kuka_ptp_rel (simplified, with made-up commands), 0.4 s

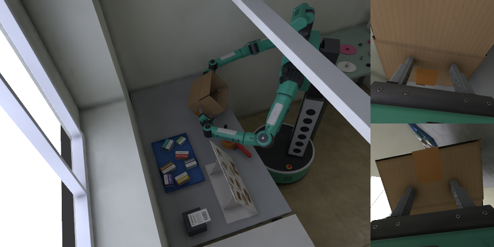R joints 52 19 -66 63 139 -52 35, 674 58 147, -3 99 -16, -61 -14 -78, 70. L joints 17 54 -25 82 142 -58 32, 608 356 148, 41 -90 -15, -60 -14 -79, 70. Torso joints 693. Base. Camera 167 1687 1635, 27 -60 -75, -94 -32 -8

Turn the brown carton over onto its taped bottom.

R: PTP_REL {A1 4.31, A2 -2.91, A3 -5.90, A4 -8.31, A5 2.04, A6 -7.28, A7 24.64}
R: GRIP(69.6)
L: PTP_REL {A1 7.11, A2 0.58, A3 -9.11, A4 -5.23, A5 -0.18, A6 -4.78, A7 26.27}
L: GRIP(69.9)
